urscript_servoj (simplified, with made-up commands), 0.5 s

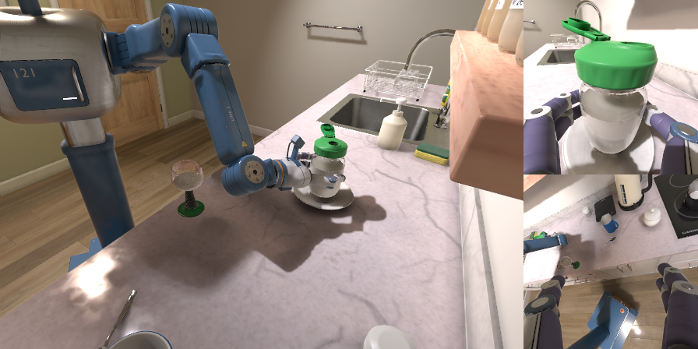R joints 172 16 89 23 -62 51, 576 -194 390, 36 56 -75, 51 -79 -34, 126, tips 0 -75 146, 12 74 147, -12 74 147. L joints 112 17 70 -90 -81 -130, 574 585 87, -17 96 -23, 98 18 0, 73, tips 0 47 145, 12 -43 146, -12 -43 147. Torso joints 753. Camera 1032 200 425, -77 36 -53, 40 91 4
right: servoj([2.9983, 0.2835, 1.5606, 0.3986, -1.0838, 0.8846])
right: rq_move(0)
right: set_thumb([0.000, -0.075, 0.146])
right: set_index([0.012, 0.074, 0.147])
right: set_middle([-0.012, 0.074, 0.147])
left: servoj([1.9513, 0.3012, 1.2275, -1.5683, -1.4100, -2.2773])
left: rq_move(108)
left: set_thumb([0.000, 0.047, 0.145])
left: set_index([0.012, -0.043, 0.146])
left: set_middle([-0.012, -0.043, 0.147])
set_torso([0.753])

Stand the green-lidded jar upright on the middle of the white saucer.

right: servoj([3.0000, 0.2863, 1.5631, 0.3963, -1.0831, 0.8848])
left: servoj([1.9116, 0.2949, 1.2074, -1.5571, -1.3984, -2.2753])
left: rq_move(137)
left: set_thumb([0.000, 0.015, 0.140])
left: set_index([0.012, -0.018, 0.142])
left: set_middle([-0.012, -0.017, 0.142])
